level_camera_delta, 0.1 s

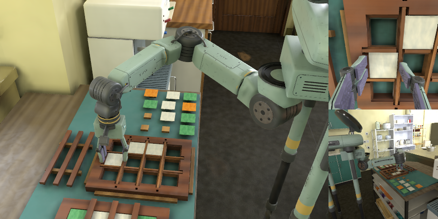R -158 746 752, 0 100 0, 99 0 -11, 60. Base. Camera 1557, 0 60 80, 100 0 0

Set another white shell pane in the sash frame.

R500498500500500500509 B500500500
